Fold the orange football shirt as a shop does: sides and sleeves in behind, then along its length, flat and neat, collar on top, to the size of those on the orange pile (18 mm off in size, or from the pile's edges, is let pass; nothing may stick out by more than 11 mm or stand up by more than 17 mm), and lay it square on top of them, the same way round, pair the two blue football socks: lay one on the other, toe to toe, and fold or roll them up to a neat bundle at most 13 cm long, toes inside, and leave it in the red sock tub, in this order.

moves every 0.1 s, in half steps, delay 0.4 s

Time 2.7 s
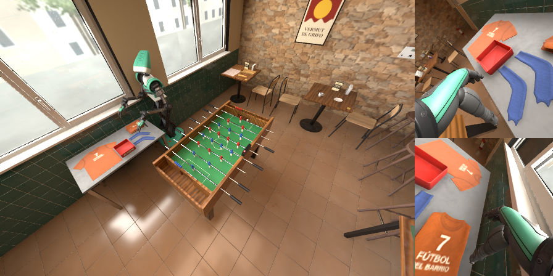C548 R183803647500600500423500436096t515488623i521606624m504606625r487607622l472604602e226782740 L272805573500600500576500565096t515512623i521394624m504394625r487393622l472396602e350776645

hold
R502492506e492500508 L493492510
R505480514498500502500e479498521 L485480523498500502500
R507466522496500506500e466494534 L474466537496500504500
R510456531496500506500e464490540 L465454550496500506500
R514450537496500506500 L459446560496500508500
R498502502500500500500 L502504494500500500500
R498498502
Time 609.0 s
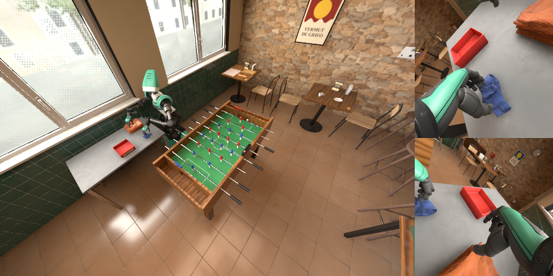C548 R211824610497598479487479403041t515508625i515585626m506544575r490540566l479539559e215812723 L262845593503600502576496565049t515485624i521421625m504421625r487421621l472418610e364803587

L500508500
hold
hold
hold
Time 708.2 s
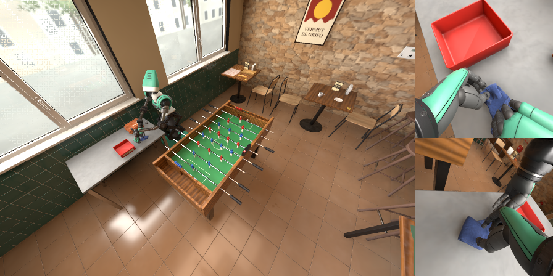C548 R253854584501600498502498400014t515526624i515568625m507544574r490540566l478539559e233816691 L242851565505585553565457563000t519456622i521440626m505445625r488450622l472448609e322820604

R500502500
R500504500
R500504500
R500504500
R500504502
R500504502
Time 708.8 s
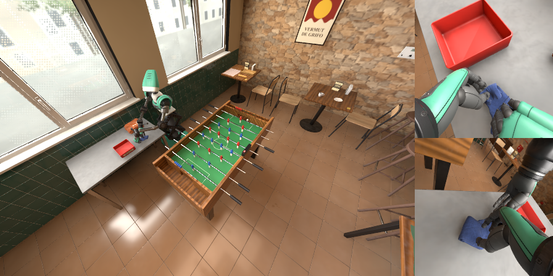C548 R253855584501600498502498400014t515526624i515568625m507544574r490540566l478539559e234816691 L242851565505585553565457563000t519456622i521440626m505445625r488450622l472448609e322820604

R500504500
R500504500
R502504500
R500504500t500499500
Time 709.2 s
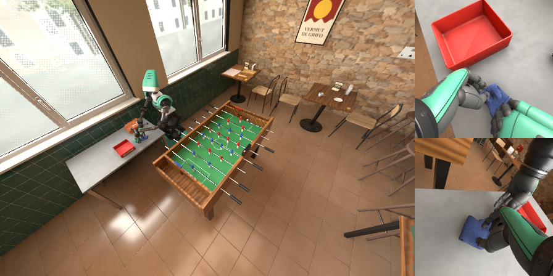C548 R253856584501600498502498400014t515526624i515568625m507544574r490540566l478539559e234817691 L242851565505585553565457563000t519456622i521440626m505445625r488450622l472448609e322820604

R500504500
hold
hold
Rt500502500i500497500
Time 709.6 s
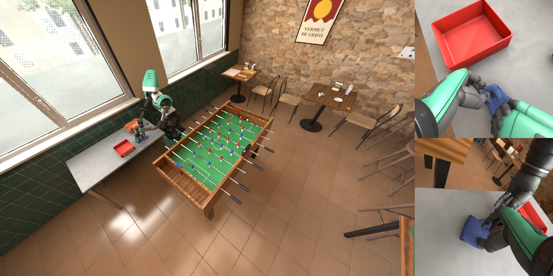C548 R253857584501600498502498400014t515526624i515568625m507544574r490540566l478539559e234817692 L242851565505585553565457563000t519456622i521440626m505445625r488450622l472448609e322820604

Rt500505500i500495500
Ri500495500
Rt500505500i500494500
R500504502t500504500i501494500
Rt500504500i501494500
Rt500505500i501493500
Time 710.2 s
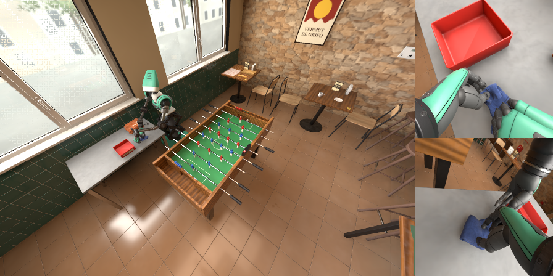C548 R253857584501600498502498400010t515529624i515564626m507543574r490540566l478539559e234817692 L242851565505585553565457563000t519456622i521440626m505445625r488450622l472448609e322820604

R500502500t500505500i501493500
Rt500506500i501492499
R500504500t500506499i501491498
Rt500507499i501491498
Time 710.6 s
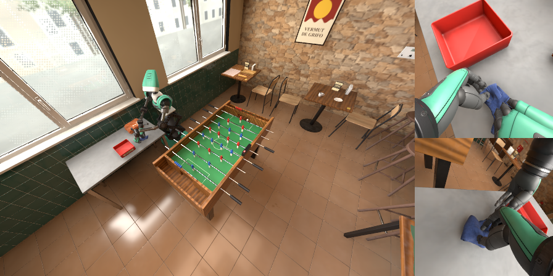C548 R253857584501600498502498400004t515533625i516559626m507543574r490540566l478539559e234817692 L242851565505585553565457563000t519456622i521440626m505445625r488450622l472448609e322820604

Rt500503499i501495499
Rt501511497i502490497m500500499r500500499
Rt502519494i503482493m500500497r500500497l501500498
Rt502524491i504476490
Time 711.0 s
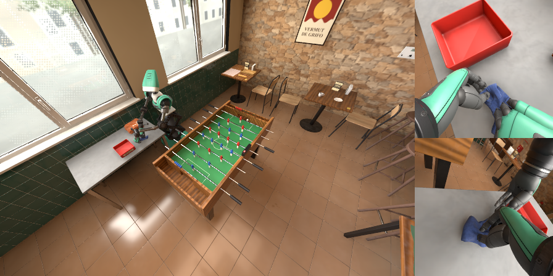C548 R254857584501600498502498400000t515535625i516555626m506543574r490540566l478539559e234817691 L242851565505585553565457563000t519456622i521440626m505445625r488450622l472448609e322820604

R500502502m500500497r500500497l501500497
Rm500500497r500500497
Rt502524491m500500497r500500497l500500498
R500504500m500500497r500500497l500500498
Rm500500497r500500497l500500498
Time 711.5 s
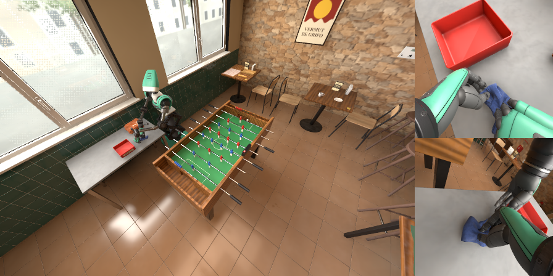C548 R254857584501600498502498400000t515536625i516553626m507544572r490540564l479539557e234817692 L242851565505585553565457563000t519456622i521440626m505445625r488450622l472448609e322820604

Rm500500497l500501498
Rm500500497r500501497l500501498
Rm500500497l500501498
Rl500501498
Rm500501498r499501499
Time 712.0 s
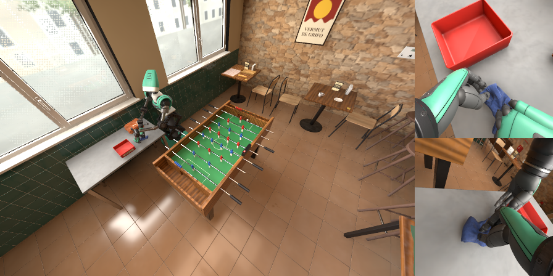C548 R254857584501600498502498400000t515536625i517553626m507544567r490540559l479540554e234817691 L242851565505585553565457563000t519456622i521440626m505445625r488450622l472448609e322820604

Rl500501499
Rr499501499
Rr500502499
hold
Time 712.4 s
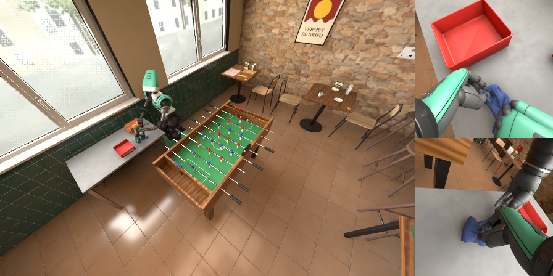C548 R254857584501600498502498400000t515536625i517553626m507545563r490542556l478542551e234817691 L242851565505585553565457563000t519456622i521440626m505445625r488450622l472448609e322820604

hold
R500498500
R502498502500498500500
R502496502
R504492502500498502500
R504488500
R504488500
R504488500500498500500
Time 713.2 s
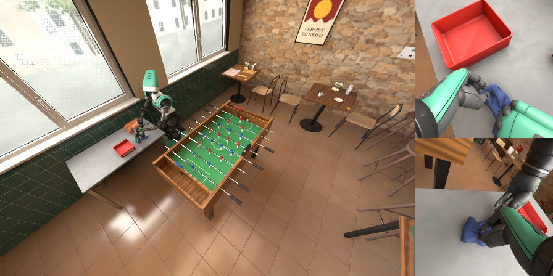C548 R254857584501600498503498400000t515537625i517553626m507545563r490543556l478542551e234817692 L242851565505585553565457563000t519456622i521440626m505445625r488450622l472448609e322820604

R504488500
R502490500
R502492502498500500500
hold
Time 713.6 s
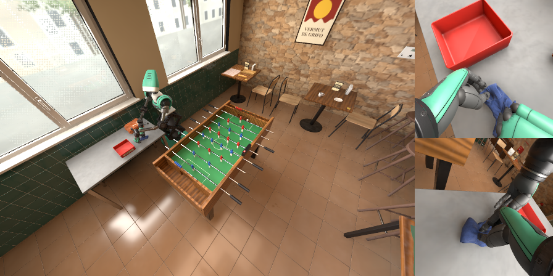C548 R254855584500600498503498400000t515537625i517553626m507545563r490543556l478542551e234816691 L242851565505585553565457563000t519456622i521440626m505445625r488450622l472448609e322820604

hold
hold
hold
hold
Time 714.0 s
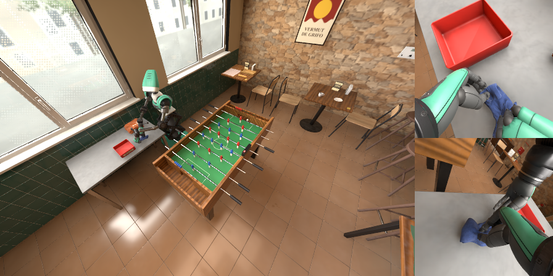C548 R255853584500600497504497400000t515537625i517553626m507545563r490543556l478542551e233816691 L242851565505585553565457563000t519456622i521440626m505445625r488450622l472448609e322820604

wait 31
R504498500500498500500
R506496498
R510494499500496500500
R512494501500496500500
R512494501500496500500
R512494501500496498500
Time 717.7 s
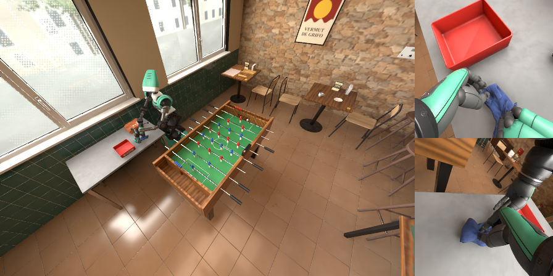C548 R255853584500600497505497400000t515537625i517553626m507545563r490543556l478542551e233816691 L242851565505585553565457563000t519456622i521440626m505445625r488450622l472448609e322820604

R510494501500496498500
R506494500500496500500
R504496500
hold
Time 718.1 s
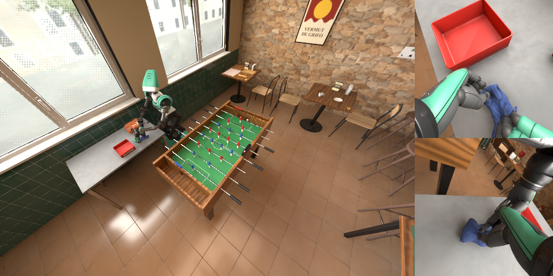C548 R258851584500600497508497400000t515537625i517553626m507545563r490543556l478542551e234816691 L242851565505585553565457563000t519456622i521440626m505445625r488450622l472448609e322820604

hold
hold
R496502500
R492504502500502500500
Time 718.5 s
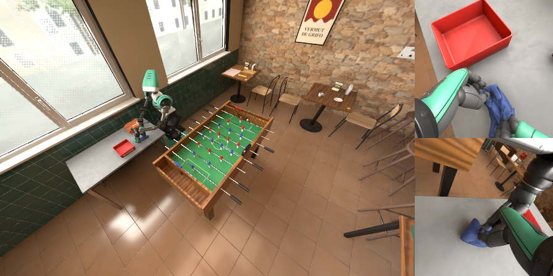C548 R259851584500600497510497401000t515537625i517553626m507545563r490543556l478542551e234816690 L242851565505585553565457563000t519456622i521440626m505445625r488450622l472448609e322820604

R486506501502504500500
R486510501502506500500
R486512499502506500500
R488512499500506500500
R490512499500506500500
R490514501
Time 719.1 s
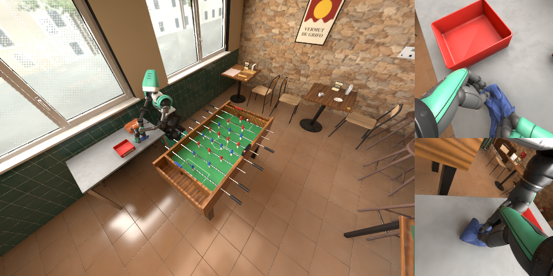C548 R257852584500600498508498400000t515537625i517553626m507545563r490543556l478542551e234816691 L242851565505585553565457563000t519456622i521440626m505445625r488450622l472448609e322820604

R492512500500502500500
R496510500500502500500
hold
R500502500
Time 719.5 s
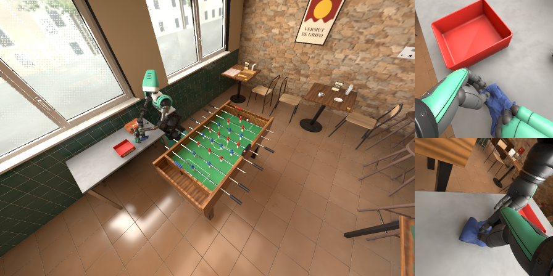C548 R255854584500600498504498400000t515537625i517553626m507545563r490543556l478542551e234816691 L242851565505585553565457563000t519456622i521440626m505445625r488450622l472448609e322820604

hold
hold
Rt502523491
Rt502515494i502486494m500500502r500499502l500499501
